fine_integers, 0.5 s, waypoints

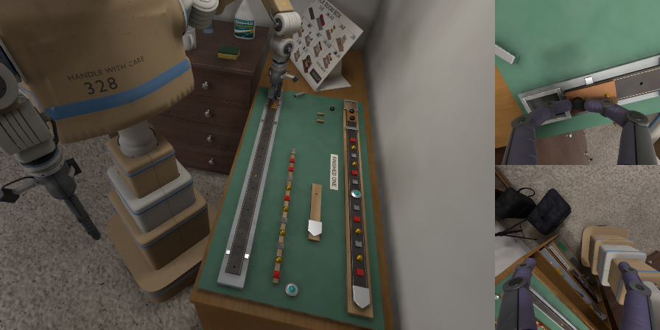R 307 -236 214, 0 1 -100, -100 1 0, 126, tips 0 -74 146, 0 74 147. L 121 555 38, 0 0 -100, 41 -91 0, 17, tips 0 18 130, 0 -16 132. Base. Camera 772 -194 757, -47 45 -76, 65 76 4
30748,-23568,21444,-22085,22239,39,12610,0,-7440,14611,0,7366,14673,12107,55454,3793,-30710,-6553,-17,1668,0,1766,12985,0,-1562,13160,0,0,0

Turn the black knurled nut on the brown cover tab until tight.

30737,-23554,21427,-22084,22235,46,12610,0,-7436,14613,0,7360,14675,11923,55363,3760,-22858,-21550,50,2550,0,2098,12980,0,-2061,13045,12,1,0
